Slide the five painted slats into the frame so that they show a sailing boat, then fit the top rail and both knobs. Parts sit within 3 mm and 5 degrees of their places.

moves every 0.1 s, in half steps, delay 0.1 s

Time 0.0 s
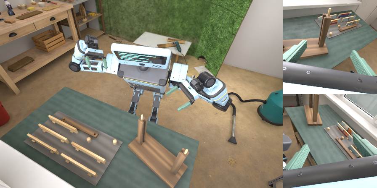C545 R437655454533544416427456448110e372692514 L550661388419548467460496592110e643693417

hold
R500496500 L500496500
R501488502e501490502 L501488502e501488502
R501478502e501480502 L501478502e501476506
R501470502e502470504 L501468502e501466506
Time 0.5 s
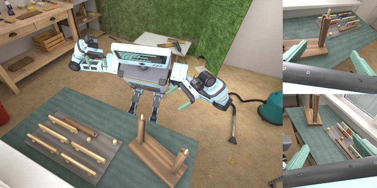C545 R437653454533543416427456448110e373690514 L550659388419548467460496592110e643692417

R501462502e501462506 L498460501e499460503
R500450500498500501500e501452511 L498452501e497456499
R500446500e503446514 L500446500498500501500e494454497
R500450500e502450512 L500448500e494456497
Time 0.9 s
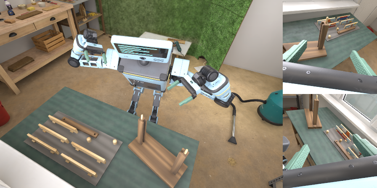C545 R437644455533543416427455449110e373682516 L550650389419548467460496592110e643684418

R500452500e503452510 L500452500e495456498
R500456500e502456508 L500456500e498456501
R500464500e501464506 L500464500e499464503
R500462500e501464506 L502462499e498464501
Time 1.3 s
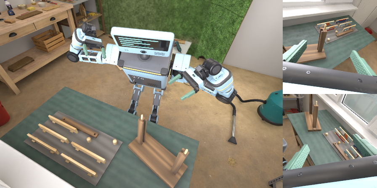C545 R437634455533543416427455449110e373671518 L550640389419548466460496592110e642674417

R500464500e502464504 L500464500e498464501
R500468500e502468504 L500468500e499468503
R500464500e502464504 L500464500e499466503
R500458500e501458506 L500456500e498458501
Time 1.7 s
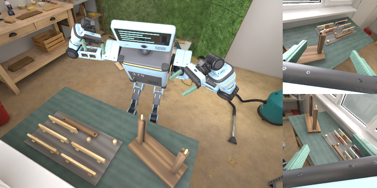C545 R437626455533543416427455449110e374663520 L550632389419548466460496592110e641667418

R500460500e501462506 L500462500e498462501
R498464501e501466506 L500464500e499466503
R500460500e502460508 L500458500e496460502
R500456500e503456505 L500456500e500456504
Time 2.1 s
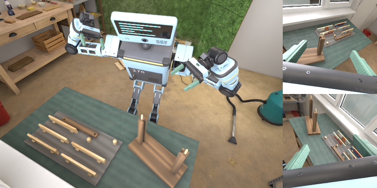C545 R437618455533543416427455449110e374655521 L550623389419548466460496592110e641659418

R500456500e502456504 L500458500e500456504
R500460500e503462505 L500460500e500460504
R500460500e503460505 L500458500e498458505
R500458500e503458505 L500456500e500454509
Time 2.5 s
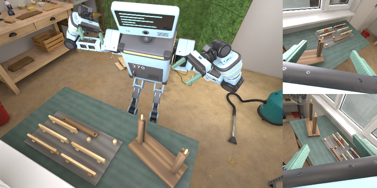C545 R437608455533543416427455449110e375645522 L550614389419548467460496592110e641650419

R500460500e503460501 L500462500e503454514
R499468498e502472495 L499470498e509458520
R500480496e502482495 L501482497e506470515
R500494496502500499500e501490497 L500496496502500499500e501488506
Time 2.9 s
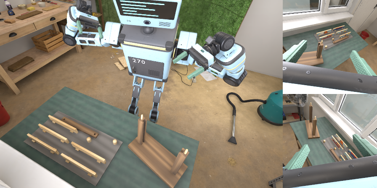C545 R437600455533543416427455449110e375637522 L550606389419547466460496592110e641640421

hold
R498498501
hold
hold
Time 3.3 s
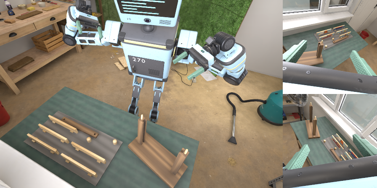C545 R437601454533544416427456448110e375637522 L550607388419548467460496592110e642639422

L500498500
B500500502
B500499508
B501498518
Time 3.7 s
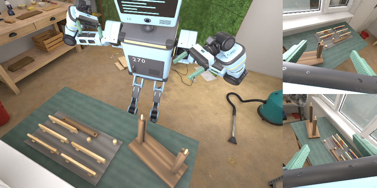C545 R437600454533544416427456448110e375637521 L550606388419548466460496591110e642639422

B502498528
B502497537
B502496545
B502495552
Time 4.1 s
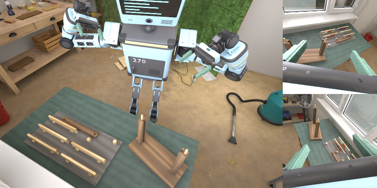C545 R441600446541544420432456441110e373637510 L559606391422548459452496587110e647639432

B503494559
B503494566
B504494571
B504494576
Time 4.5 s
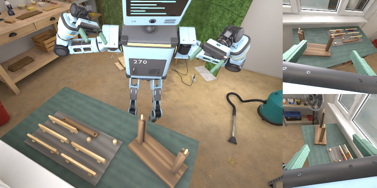C545 R451600432555544429444456430110e372636484 L577606399431548446436496577110e655639454

B504493579
B504493581
B504492582
B504492582
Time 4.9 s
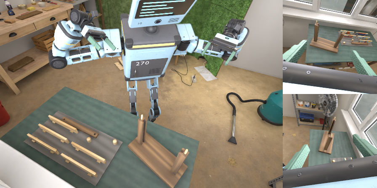C545 R467600416570544444462456419110e379636449 L598606414446548431420496560110e661639485

B504493581
B504494579
B504494576
B504493571
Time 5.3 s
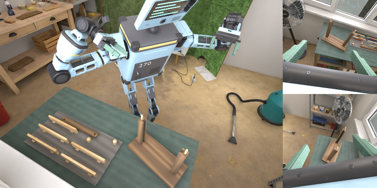C545 R487600405582544462482456412110e393636415 L614606434464548420408496539110e658639518

B504494565
B503495559
B502495552
B502496544
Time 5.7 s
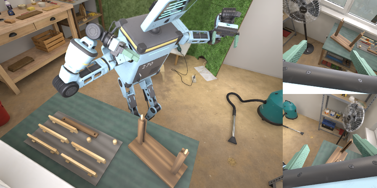C545 R504600399587544478499456410110e411636390 L624606452480548415402496521110e650639544

B502497536
B501498527
B501498517
B500499508
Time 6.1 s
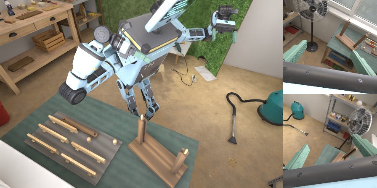C545 R514600397589544487508456411110e424636378 L627606462488548413401496511110e644639558

hold
hold
hold
L500500500
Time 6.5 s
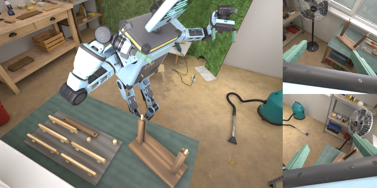C545 R514600398589543488509456411110e425636377 L627606463489548413401496510110e643639560

hold
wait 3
R501502497501500502500
R503504494500500504500
R504506491498500505500
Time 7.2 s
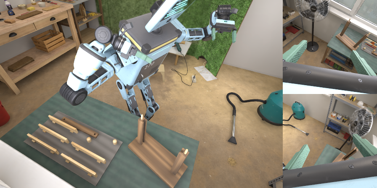C545 R514600397589544488509456411110e425636377 L627606463489548413401496510110e643639560

R507508487499500507500
R508510485500500509500
R508512480499500512500e491484505
R510516476500500513500e491482505
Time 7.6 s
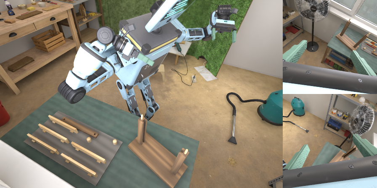C545 R516602395587549488512457411110e423634378 L627606463489548413401496510110e643639560

R509520470500502516500e488478507
R507522467500502516500
R504526461500502518500
R502532456501502520500
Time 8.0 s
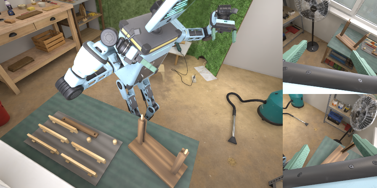C545 R518606389581558487516458411110e421629380 L627606463489548413401496510110e643639560

R499536451501504520500
R494540446501506520500e481470519
R487544441502508521500e477464526
R476546438502508521500e476462531
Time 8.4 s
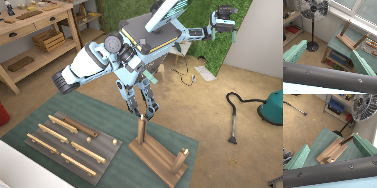C545 R517614378571569486519462410110e418623383 L627606463489548413401496510110e643639560

R468554436505510522500e476468531
R457556432505512522500e478468532
R446558429505512522500e478468535
R433560429507514521500
